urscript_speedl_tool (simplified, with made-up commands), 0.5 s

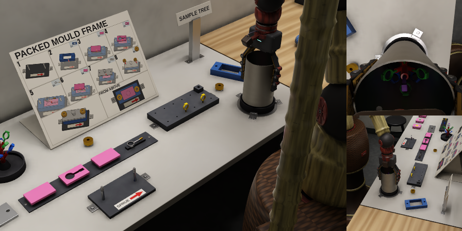R 271 842 1346, 0 100 0, 67 0 -75, 99. Camera 1739, 0 59 81, 100 1 0

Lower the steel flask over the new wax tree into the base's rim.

speedl(in_tool([-0.001, 0.002, 0.037, 0.00, 0.00, 0.00]), a=5)
rq_move(82)
